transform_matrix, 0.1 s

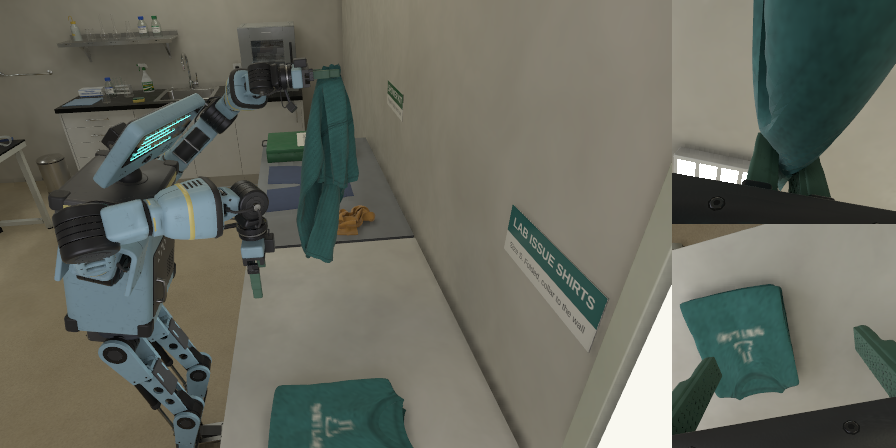R 426 -348 425, 0 0 -100, 0 100 0, 110. L 657 60 812, 100 0 3, 0 100 -1, 9. Base. Camera 554 -1188 1042, 6 86 -50, 100 -9 -3
right matrix: -1.000 0.002 -0.002 0.426 0.002 1.000 0.004 -0.348 0.002 0.004 -1.000 0.425; gripper: 0.110
left matrix: 0.034 0.005 0.999 0.657 -0.013 1.000 -0.004 0.060 -0.999 -0.013 0.034 0.812; gripper: 0.009
base: 0.000 0.000 0.000

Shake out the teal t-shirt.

right matrix: -1.000 0.001 -0.001 0.425 0.001 1.000 0.004 -0.347 0.001 0.004 -1.000 0.426
left matrix: 0.044 0.004 0.999 0.655 -0.016 1.000 -0.004 0.061 -0.999 -0.015 0.045 0.814; gripper: 0.004
